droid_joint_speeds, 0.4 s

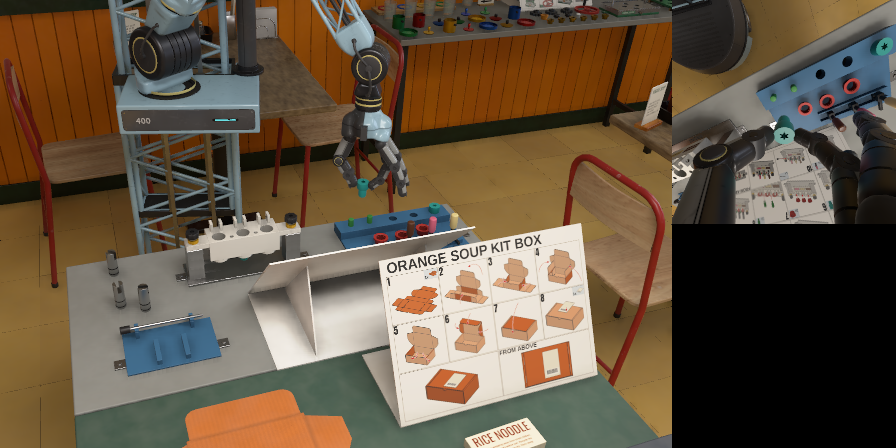R joints -47 28 13 117 -22 35 1, 395 474 966, 11 -2 -99, 25 97 1, 23, tips 0 -24 175, 30 98 175, 0 22 178, -30 96 175. Torso joints 527. Base. Camera 1815 248 1786, -83 10 -55, 9 99 3

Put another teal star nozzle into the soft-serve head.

[0.51, -0.18, 0.20, 0.30, -0.07, -0.22, -0.90, 0.95, 0.000, 0.000, 0.000, 0.000, -0.006, 0.002, 0.000, 0.000, 0.000, 0.000, -0.002, 0.001, 0.000, 0.000, 0.000, 0.000]
